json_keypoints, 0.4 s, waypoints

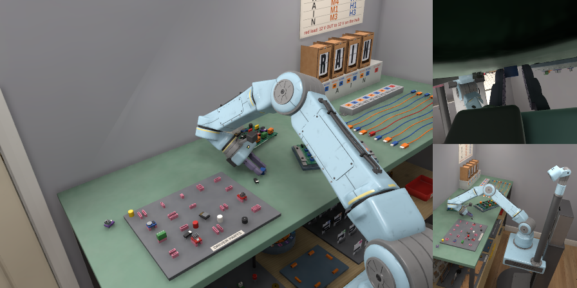R 556 -94 15, -67 -38 -63, 49 -87 0, 24. Base. Camera -110 469 577, 75 -47 -47, -57 -82 -8
{"arm": {"points": [636.4, -48.3, 90.7, 544.5, -74.7, 14.8, 566.5, -113.4, 14.6]}, "base": [0.0, 0.0, 0.000]}

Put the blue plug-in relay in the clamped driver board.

{"arm": {"points": [636.8, -47.7, 90.1, 550.6, -85.1, 14.8, 560.7, -102.9, 14.8]}, "base": [0.0, -0.1, 0.000]}
